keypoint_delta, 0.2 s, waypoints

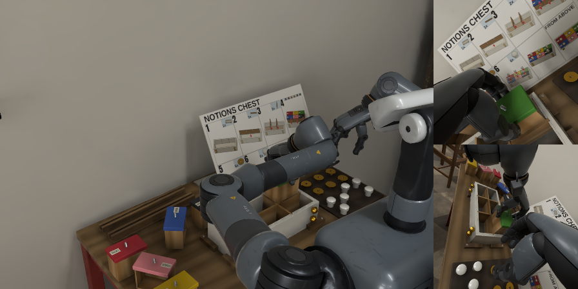R 371 728 1224, -2 100 -1, -100 -2 -7, 43, tips 17 17 124, 26 77 125, 6 77 124, -13 40 67. L 192 796 1201, -1 100 1, 61 1 -79, 52, tips 17 -12 123, 27 -80 125, 6 -80 124, -14 -43 58. Base. Camera 936, 0 50 87, 100 0 0

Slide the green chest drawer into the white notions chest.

R500500500504500501495500500t500499500i500500500m500500500r500500499 L500524499491500512509501489t501493499i500503500m500503500r500500500 B500500500
